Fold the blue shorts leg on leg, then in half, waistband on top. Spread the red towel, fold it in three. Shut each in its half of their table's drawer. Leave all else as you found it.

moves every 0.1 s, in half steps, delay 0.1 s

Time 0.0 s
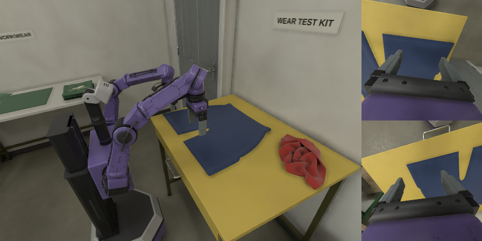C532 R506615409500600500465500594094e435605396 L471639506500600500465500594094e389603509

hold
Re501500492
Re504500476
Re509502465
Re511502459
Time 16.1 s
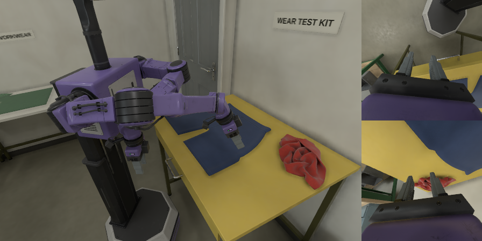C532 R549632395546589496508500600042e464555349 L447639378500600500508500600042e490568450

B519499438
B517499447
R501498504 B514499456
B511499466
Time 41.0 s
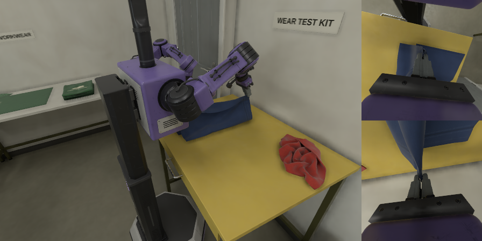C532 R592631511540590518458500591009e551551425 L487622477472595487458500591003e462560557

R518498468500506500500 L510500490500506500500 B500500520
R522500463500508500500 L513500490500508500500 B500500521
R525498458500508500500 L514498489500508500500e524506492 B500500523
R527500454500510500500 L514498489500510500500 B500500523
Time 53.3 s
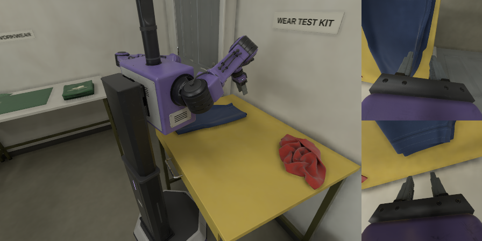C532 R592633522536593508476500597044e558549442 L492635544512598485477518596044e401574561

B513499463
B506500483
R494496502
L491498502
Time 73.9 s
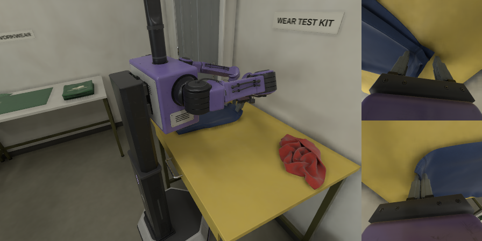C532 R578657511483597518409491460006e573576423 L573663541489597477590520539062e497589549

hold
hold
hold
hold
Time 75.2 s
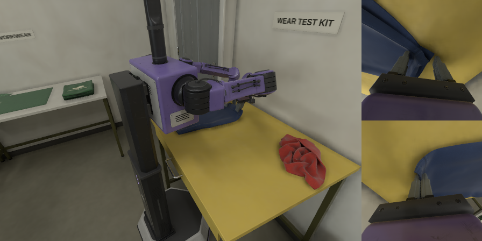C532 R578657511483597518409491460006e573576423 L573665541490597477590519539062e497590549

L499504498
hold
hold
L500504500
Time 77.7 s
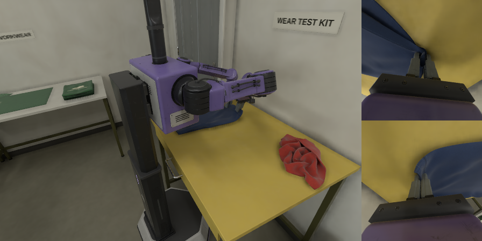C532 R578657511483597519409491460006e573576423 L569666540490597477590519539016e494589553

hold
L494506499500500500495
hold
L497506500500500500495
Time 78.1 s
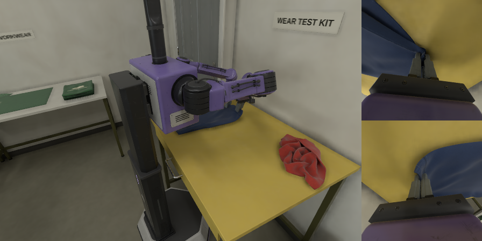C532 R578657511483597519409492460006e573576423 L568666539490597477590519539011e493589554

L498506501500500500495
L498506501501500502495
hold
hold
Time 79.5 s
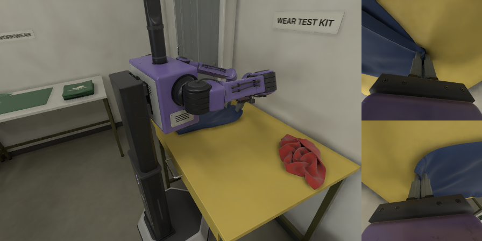C532 R578657511483597519409491460006e573576423 L568666539490597477590518540009e493589554

R490490500502500499500 L484460502502500486500
R487486500 L480452500502500486500
R488484497 L477450500502500486500
R486480498502500496500 L476450498502500486500e449480535
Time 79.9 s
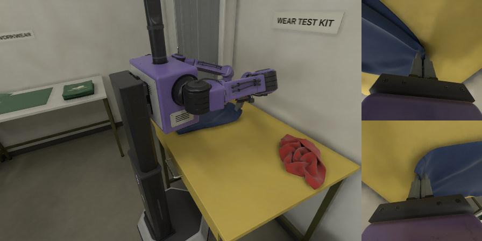C532 R577656511483597519409492460006e573575422 L565659540498598478591511540009e486585560

R485478497502500493500e505480484 L474452500503498488500
R478472494503500490500e506478482 L472454499503500488500
R474466492504500489500e507472479 L469454499504500489500
R470462491504500489500e504460482 L468456497503500490500
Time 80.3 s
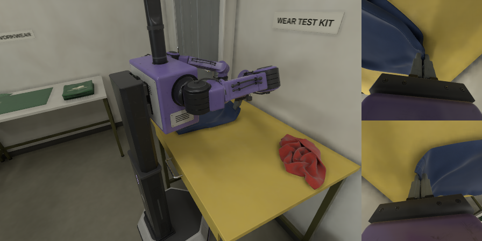C532 R574652510487597521408497460006e574572420 L561651539506598480591502540009e477582566

R470460488505500491500e504460482 L466458496504500492500
R470460488504500492500 L468460497504500492500
R470458488504500492500 L468462497504500492500
R470458488501500492500 L469462499504500492500
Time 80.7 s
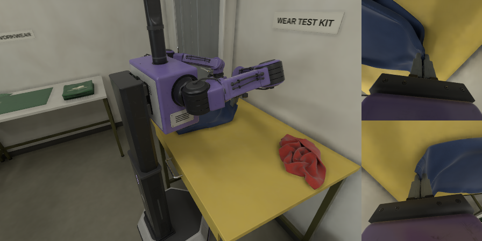C532 R568645509493597524408503460006e575565417 L555644538512598482591496540009e469578570

R470460488501500492500 L468466497504500495500
R473466488 L472470499504500495500
R480474490501500494500 L478478502
R491484492 L487486503
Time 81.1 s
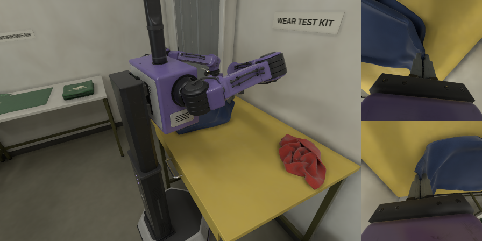C532 R563638508497597525409507460006e574558415 L550639537516597484591492540009e463575572

R498494494
hold
hold
hold
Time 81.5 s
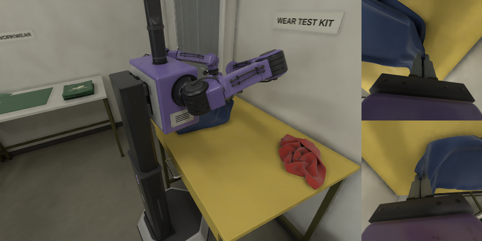C532 R562637507498597526409509460006e574556414 L549637537516597484591492540009e461575572

R491498495500500497500 L490494500503500498500
R479494493501500494500 L480490498504500495500
R468492492501500492500e494482502 L472486494507500492500
R467490493500500490500e494482505 L469486493505500494500
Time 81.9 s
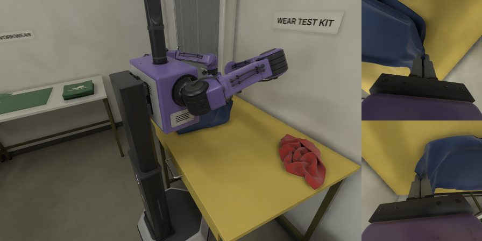C532 R560636507499596527409510460006e574555414 L547636536518597485591489540009e459574572

R475494494e495488504 L479490496504500495500
hold
hold
hold
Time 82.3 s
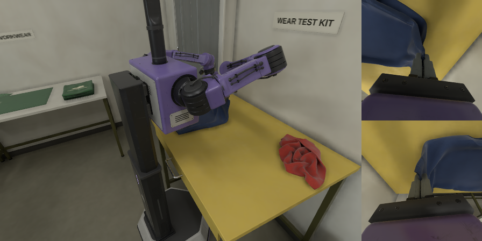C532 R556635506503596527409514460006e573553415 L544635536521597487591486540009e455574573

hold
L497498500
R500500500502500499500 B495500500
B484500500
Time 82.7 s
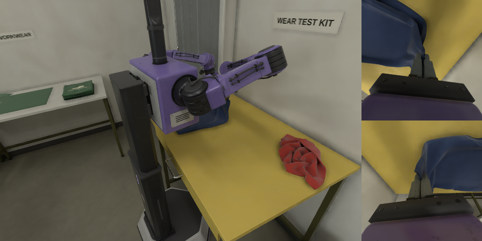C532 R556635506503596527409513460006e573553415 L544635536521597487591486540009e455574573

B470500501
B457500502
B446500502
B439500502
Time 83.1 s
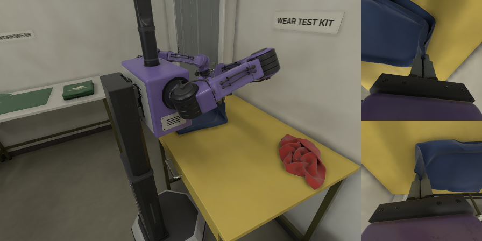C532 R545635500503596527409514461006e564553409 L533635529521597487591486540009e445574568

L497498500 B436500502
B437500501
R502500499 B442500501
B450500500
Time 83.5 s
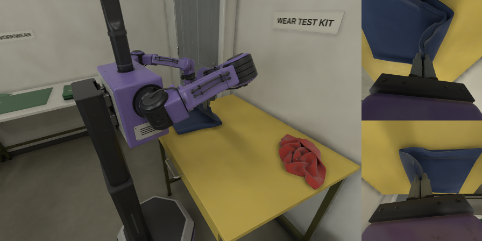C532 R522635487503596527409514460006e541553397 L510635516521597487591486540009e423574555

B461500500
B475500500
hold
hold
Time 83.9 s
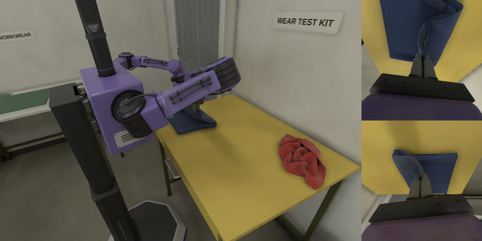C532 R509634479503596528409515460006e527553389 L496634509522597487590485540009e408574547

hold
hold
hold
hold
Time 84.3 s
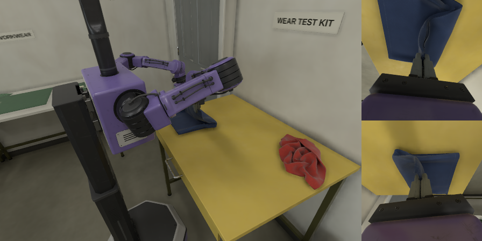C532 R510635480503596527409514460006e527553389 L498635510521597487591486540009e408574547

hold
hold
hold
hold
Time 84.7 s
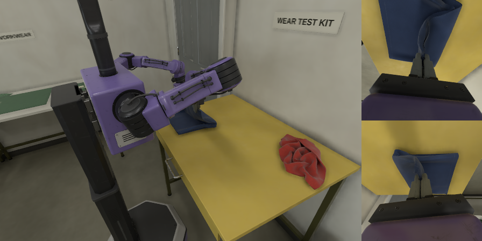C532 R510635480503596527409514460006e527553388 L498635510521597487591486540009e408574547

hold
R492502499500500497500 L492502499502500496500
R486508501502500493500 L484508499502500493500
R474514502504500489500 L476516501504500489500
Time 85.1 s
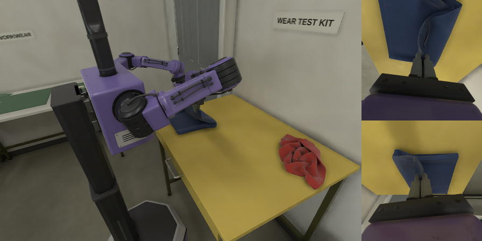C532 R509635480503596528409515460006e527553388 L497635509522597487590485540009e408574547

R465520504506500485500 L467520500506500485500
R460524504509500483500 L462524499508500484500
R461526502509500483500 L460526498506500482500
R463530498509500483500 L464530495506500482500
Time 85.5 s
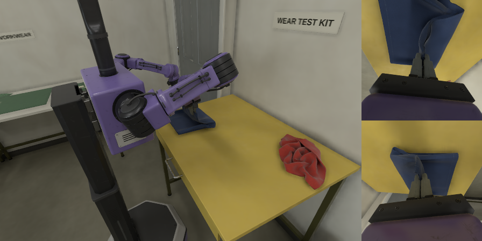C532 R504639481512594531411524461006e525550392 L492639510530595491589476539009e400575547

R466532496509500483500e485498532 L467532493506500482500
R469534493508500481500e486502531 L468534492508500484500
R471534492508498481500 L470536491508500484500
R473536491506500482500 L473536491506500482500
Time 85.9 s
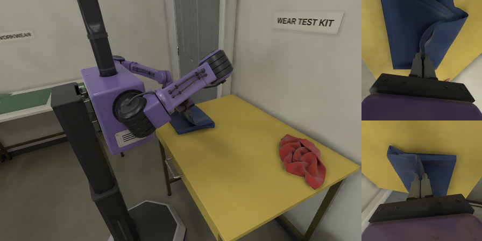C532 R498645480521591536414535463006e522549398 L486645509539592495586465538009e391577547

R474538490508500484500 L475538491506500482500
R477540490508500484500 L475540491506500482500
R477540490508500484500 L477540493508500484500
R478540492508500484500 L477540493508500484500
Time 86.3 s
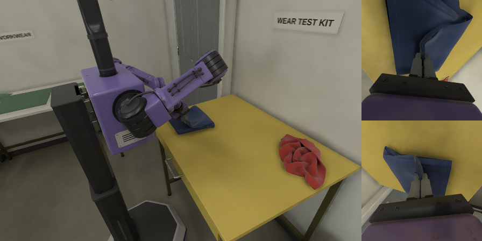C532 R494651478530587540418545464006e519551404 L482651507549587498582455536009e384580546

R479540493506500485500 L478540492506500485500
R482536494506500488500 L482534494506500488500
R486528495504500489500e491526525 L488528494505500491500
L493516498
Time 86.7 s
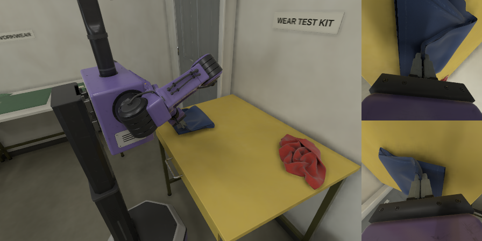C532 R491658477537582543422553466006e516555411 L478658506556583502578447534009e380581545

L498508497500500497500
hold
hold
R499500498
hold
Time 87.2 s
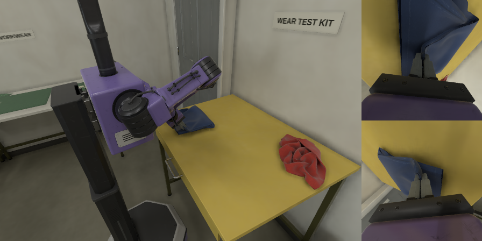C532 R490659477539581543423555466006e515558413 L478659506557582502577446534009e380582544

R496502498 L494500499
R491502495 L490500497500502500500
R485502494 L484500495
R481500492 L481500495
R485500494
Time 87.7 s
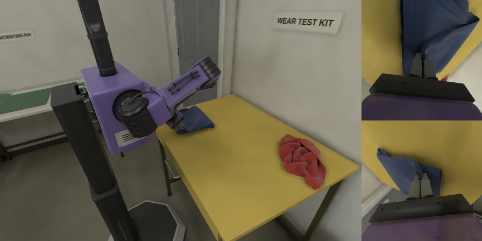C532 R489659476539581543423555467006e515558413 L476659505557582502577446533009e379581544

R492500496500500500514 L492500496500500500515
R498498497498500501500 L496498498501500502511
R499498498498500504522 L497496500500500503527
R497494500498500507500 L497494500498500507500
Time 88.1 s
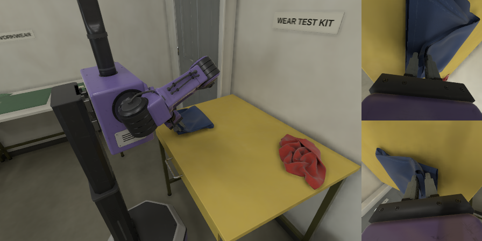C532 R487659476539581543423554466020e514558414 L474659505557582502577446533022e377581544

R494492499497500510504 L496492498496500508516
R493488498496500511500 L492490496496500511500
R489486496494500512500 L489486496494500512500
R485480491492500519500 L482480496492500519500
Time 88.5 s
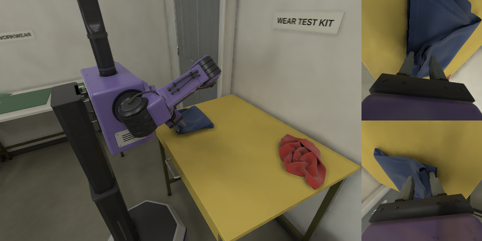C532 R486658475535584542421550465040e515557412 L474658505553585501579450534040e377580544

R481474485488500524500 L476474498490500526500
R481466479486500531500 L473464501486500531500
R482456476484500535500e529476442 L472456504484500535500
R488444474485500537500e530474431 L475444510484500538500
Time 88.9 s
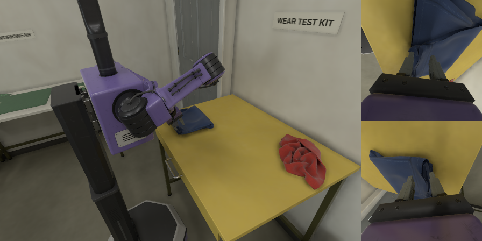C532 R483654473524590536415537463040e518553407 L470654504542591496585462537040e376579543

R492434473484500535500e531476425 L478436514485500537500
R500428474486500534500e528480425 L485428519486500534500
R507428477486500531500e525486428 L492426522488500530500
R509444483490498523500e518492445 L496442518489500521500
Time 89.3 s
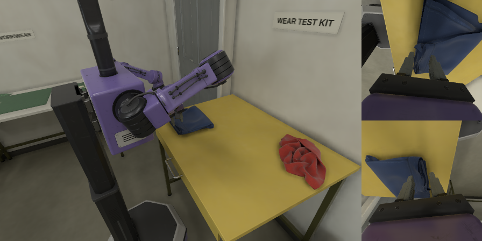C532 R482644469504596528409516461040e523549395 L466644507523597488590484539040e377576544

Re509498470 L499468511
hold
hold
hold
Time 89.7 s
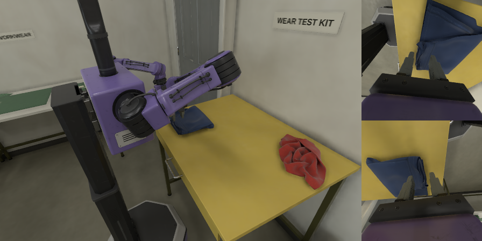C532 R483637467495597524409505459040e525548388 L466637509514598483592494540040e379574544

hold
hold
L502500499
R502500499 L503500500501500502500
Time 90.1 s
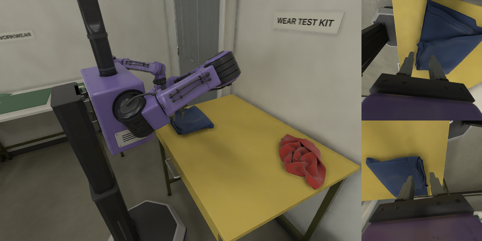C532 R483637467495597524409505459040e525548388 L465637509514598483592494540040e379574544

hold
hold
hold
R509498495500508500500 L509496495499494498500
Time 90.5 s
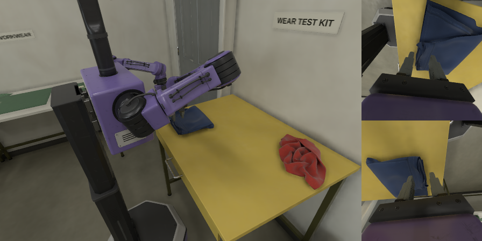C532 R483637467495597524409505459040e525548388 L466637509513598483592495540040e380574545

R518494491500514500500 L517494492499486498500
R531490484500524500500 L531488488499474498500
R541486478501532502500 L540484486499464498500
R549486475501536502500e502484458 L546480484498458497500e540502509
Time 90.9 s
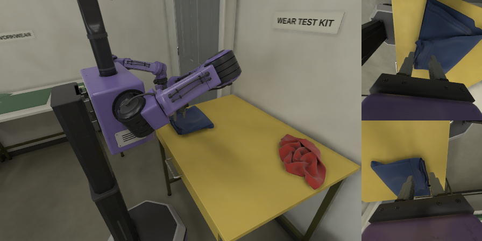C532 R485636465496597525406505466040e525547386 L468636508515598484589495546040e382574545

R552484475501538502500e504486454 L548480483498456497500
R552486475500538500500 L549480482498456497500
R552484475500538500500 L549480485498458497500
R552486475500538500500 L549480485498458497500
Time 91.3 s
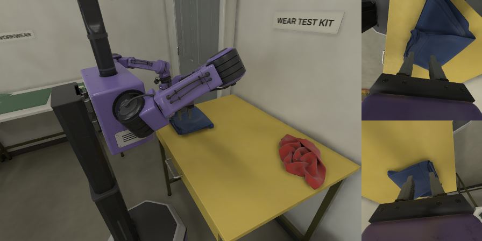C532 R494634461501597526401504487040e526544379 L476632505520597487574494567040e389574547

R552484475501538502500 L548480483498458497500
R550484474501538502500 L548480483498456497500
R550484474501538502500e496490462 L548480483498456497504
R550486474500538500500e497492464 L546480484498456497500
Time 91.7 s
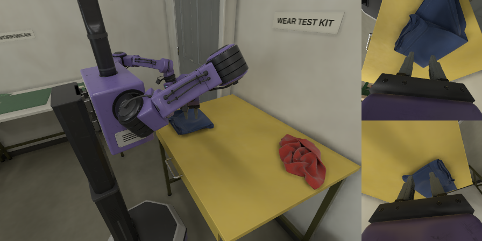C532 R503631457506596526401503510040e525541372 L485629503524597491555494584040e398572547

R550486474500538500500 L547480486498458497500
R552486475500538500500 L547480486498458497497
R552484475500536500500 L546480484498458497500e557490491
R550484474500536500500 L546480484498456497500
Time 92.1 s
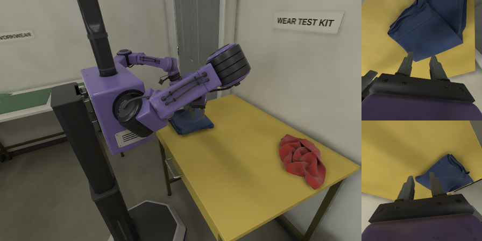C532 R510629453510596524404503529040e524539366 L492626501527596496534495594044e407569547

R552484472501538502504 L546480484498456497500
R552484472501538502500 L546480484498456497500
R552484472501538502497 L546480484498458497500
R550484474500538500500e493494478 L546480484498458497500
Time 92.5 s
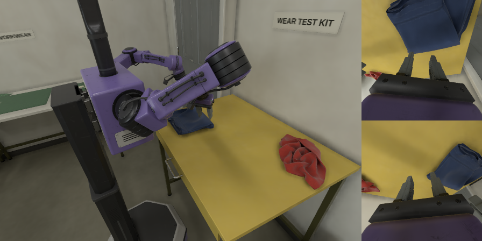C532 R520626448515596522415502552044e523537361 L501622498529596502506496600041e417566545

R550486474500538500500 L546480484498458497500
R549486475500538500500 L546480484498458497500
R550484474500538500500 L546480484498458497504e553478474
R550484474501538502500 L545480486498456497500e552480472
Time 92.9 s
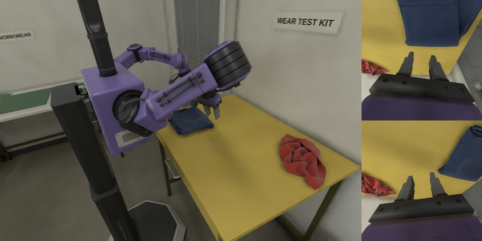C532 R529623443519596518429501570041e521536357 L509619495529595508480498598041e426561541

R549484475501536502500 L545480486498458497497
R543488477501532502500 L537484489498464497500
R532490483500524500500 L530488489498472497500
R519494488500514500500 L516492495
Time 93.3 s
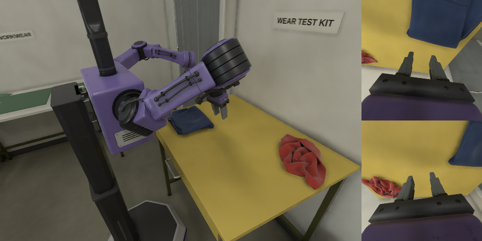C532 R537621439522597514445500584041e520534354 L516616493527595513457500590042e435558536

hold
L500498500500498500500
hold
hold
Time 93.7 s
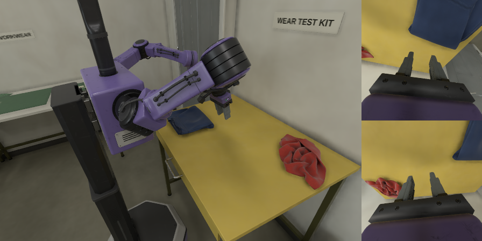C532 R540620437523597513451500587041e519534353 L518615492527595515450501587042e437556534

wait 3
R498500501
L498500501
R498500501
hold
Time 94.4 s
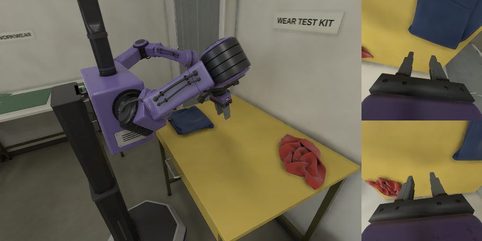C532 R540620437523597513450500587041e519534354 L518615492527595515450500587042e437556534

hold
B500500498
B501500493
B502500485
B504500477
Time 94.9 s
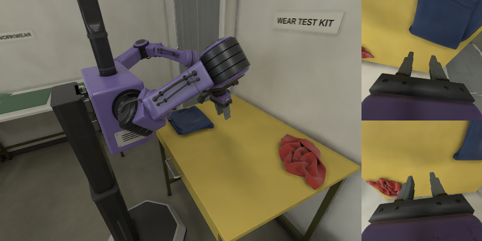C532 R540620436523596513451500587041e519533353 L519615491527595515451501587042e438556534

B505500469
R502500499500502500500 B506500461
L500500497 B507500454
R500500497 L500500497 B508500447
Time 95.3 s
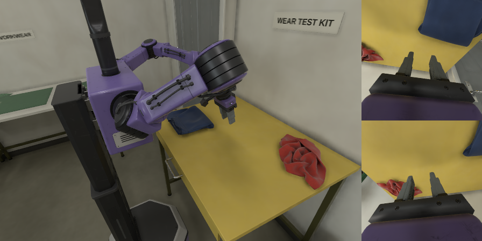C532 R544620425524597510460500592041e516533346 L528615482528595512460501592042e449556533

R500500497 B509499441
R500500497 B509499435
L500500497 B510499430
B511499425
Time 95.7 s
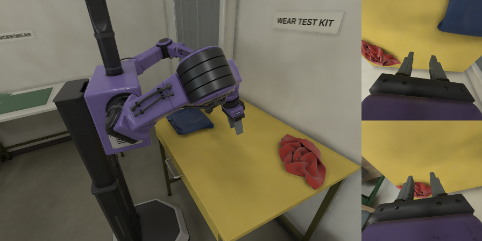C532 R547620404525597506477500597041e506533331 L542615462530595507476500597042e472556527

B512499421
R499500498 B512499418
L500500497 B513499415
B513499413
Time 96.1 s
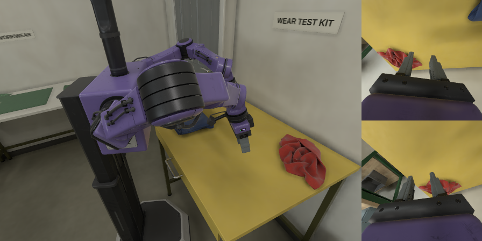C532 R546620376526597500500500600041e490533315 L554615434531595500499500600042e500556513

B513499412
B513499412
B514499412
B513499413
